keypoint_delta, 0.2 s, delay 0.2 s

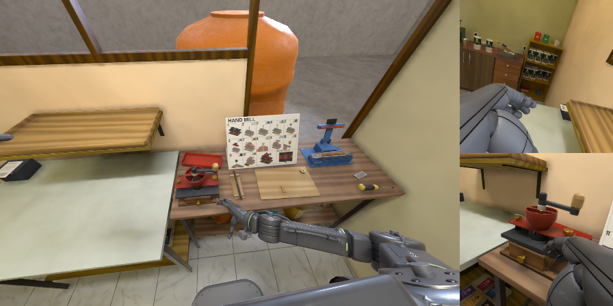R -28 614 230, -62 78 -11, -34 -14 93, 81, tips 12 -26 94, 18 104 95, 3 104 96, -11 105 93, -24 101 75. L -467 186 199, -37 56 74, 90 0 44, 81, tips 13 10 103, 18 -89 104, 3 -89 105, -11 -90 102, -24 -88 86. Base. Head -9 46. Camera 738, 0 72 70, 100 0 0

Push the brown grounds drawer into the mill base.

done
